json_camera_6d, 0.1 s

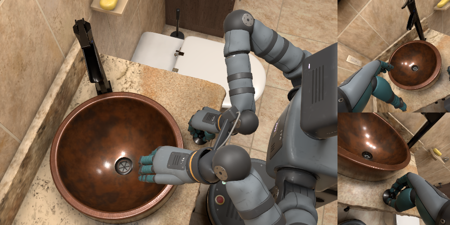R 97 70 1043, 0 43 90, -85 -47 23, 15, tips 15 29 125, 21 60 125, 4 59 126, -12 55 122, -27 57 110. L 8 126 749, 1 42 91, 96 26 -13, 96, tips 15 12 123, 21 -106 124, 4 -106 125, -13 -107 122, -28 -104 102. Camera 1899, 0 -43 -90
{"right": {"position": [0.097, 0.070, 1.043], "rotation": [-0.527, 0.768, -0.363, -0.850, -0.474, 0.230], "gripper": 0.015, "thumb": [0.015, 0.029, 0.125], "index": [0.021, 0.060, 0.125], "middle": [0.004, 0.059, 0.126], "ring": [-0.012, 0.055, 0.122], "little": [-0.027, 0.057, 0.110]}, "left": {"position": [0.008, 0.126, 0.749], "rotation": [0.295, -0.866, 0.404, 0.955, 0.265, -0.130], "gripper": 0.096, "thumb": [0.015, 0.012, 0.123], "index": [0.021, -0.106, 0.124], "middle": [0.004, -0.106, 0.125], "ring": [-0.013, -0.107, 0.122], "little": [-0.028, -0.104, 0.102]}}

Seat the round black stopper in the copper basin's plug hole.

{"right": {"position": [0.096, 0.066, 1.032], "rotation": [-0.527, 0.768, -0.363, -0.850, -0.474, 0.230], "gripper": 0.000, "thumb": [0.016, 0.043, 0.121], "index": [0.021, 0.054, 0.124], "middle": [0.004, 0.056, 0.124], "ring": [-0.012, 0.054, 0.122], "little": [-0.027, 0.056, 0.110]}, "left": {"position": [0.008, 0.126, 0.749], "rotation": [0.295, -0.865, 0.405, 0.955, 0.265, -0.129], "gripper": 0.096, "thumb": [0.015, 0.012, 0.123], "index": [0.021, -0.106, 0.124], "middle": [0.004, -0.106, 0.125], "ring": [-0.013, -0.107, 0.122], "little": [-0.028, -0.104, 0.102]}}
